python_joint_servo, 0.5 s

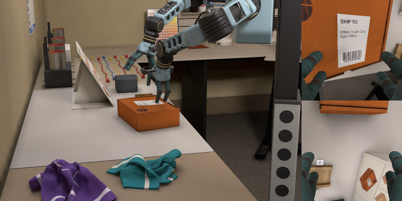R joints 98 11 -118 82 91 -48 34, 547 25 172, 27 21 -94, 74 58 34, 112, tips 19 -66 131, 19 66 131, -19 66 131, -19 -66 131. L joints 53 79 -81 124 -110 44 -5, 415 222 131, 29 -37 -88, 54 -70 47, 90, tips 19 53 130, 19 -53 130, -19 -51 130, -19 51 130. Torso joints 807. Base. Camera -50 1961 575, 26 -93 -26, -96 -27 -2
right.servo_j([1.712, 0.200, -2.057, 1.423, 1.580, -0.838, 0.589])
right.gripper.move(0.112)
right.move_thumb(0.019, -0.066, 0.131)
right.move_index(0.019, 0.066, 0.131)
right.move_middle(-0.019, 0.066, 0.131)
right.move_ring(-0.019, -0.066, 0.131)
left.servo_j([0.930, 1.374, -1.414, 2.169, -1.912, 0.765, -0.091])
left.gripper.move(0.090)
left.move_thumb(0.019, 0.053, 0.130)
left.move_index(0.019, -0.053, 0.130)
left.move_middle(-0.019, -0.051, 0.130)
left.move_ring(-0.019, 0.051, 0.130)
torso.move(0.807)
base.move(0.000, 0.000, 0.000)

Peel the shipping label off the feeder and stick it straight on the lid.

right.servo_j([1.711, 0.200, -2.058, 1.421, 1.581, -0.838, 0.587])
right.move_index(0.019, 0.066, 0.130)
left.servo_j([0.986, 1.700, -1.322, 2.247, -1.630, 1.025, -0.380])
left.gripper.move(0.112)
left.move_thumb(0.019, 0.065, 0.131)
left.move_index(0.019, -0.066, 0.131)
left.move_middle(-0.019, -0.066, 0.131)
left.move_ring(-0.019, 0.066, 0.131)
base.move(0.000, 0.000, -0.001)
